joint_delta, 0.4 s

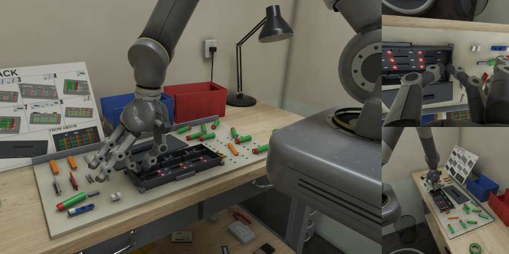R joints -2 33 24 123 -26 25 -50, 485 209 67, 6 13 -99, 11 98 13, 0, tips 0 -13 176, 30 111 168, 0 10 179, -30 111 168. Torso joints 835. Base. Camera -79 515 436, 71 -59 -39, -64 -77 1

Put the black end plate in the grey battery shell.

R495508493500497490506500t500506498i500500500m500491497r500500500 B500500500
